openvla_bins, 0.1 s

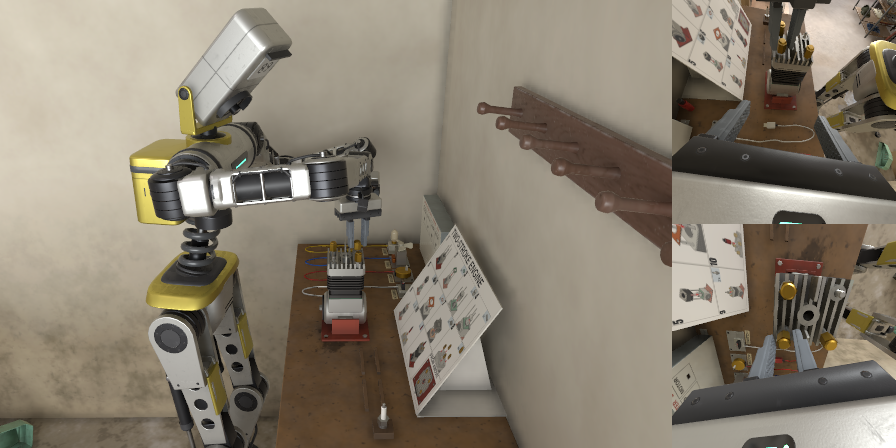R 55 46 1461, 0 92 38, -95 12 -29, 25. L 58 -41 1611, -13 88 -46, -99 -7 14, 90. Base. Camera 830, 1 -92 -38

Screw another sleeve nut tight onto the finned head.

127 129 128 127 86 112 59 128 128 128 128 128 128 209 128 128 128
